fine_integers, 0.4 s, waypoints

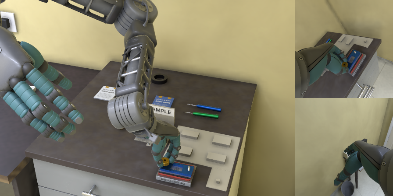R 571 -60 1243, 46 52 -72, 81 -58 10, 96, tips 15 -12 123, 21 106 124, 4 106 125, -13 107 122. L 475 296 847, 0 0 -100, -11 -99 0, 17, tips 15 -31 124, 24 -62 125, 6 -63 125, -10 -40 65. Base. Camera 966 -362 1547, -54 65 -53, 77 64 -1
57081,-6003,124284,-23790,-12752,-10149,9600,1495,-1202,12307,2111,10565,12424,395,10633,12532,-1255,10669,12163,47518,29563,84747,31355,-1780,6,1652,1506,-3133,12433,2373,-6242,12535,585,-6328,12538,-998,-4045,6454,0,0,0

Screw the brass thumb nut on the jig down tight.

57087,-5973,124294,-23790,-12747,-10155,9600,1492,-1200,12307,2113,10562,12425,393,10631,12533,-1256,10666,12164,47530,29568,84720,28106,-13905,73,152,1535,-4333,12137,2271,-5720,12352,585,-5723,12335,-997,-4035,6043,-5,15,1
